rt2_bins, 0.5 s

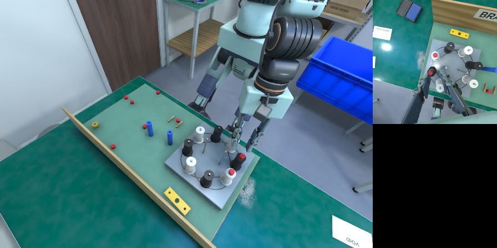R 451 223 173, 18 11 -98, 49 -87 0, 31. Base. Camera 760 233 589, -49 -34 -80, -63 77 6

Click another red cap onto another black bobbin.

0 148 37 134 127 129 130 198 128 128 128
